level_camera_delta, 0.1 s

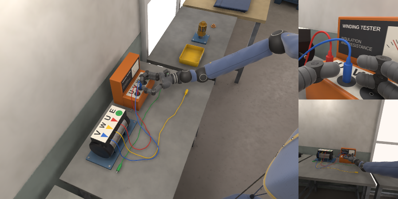R -61 988 941, -97 -1 -25, -25 -2 97, 24, tips 0 -24 159, 15 22 160, -15 23 160. Camera 1099, -1 76 65, 100 2 0

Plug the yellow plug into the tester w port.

R519499504502500498501t500500500i500500500m500502500
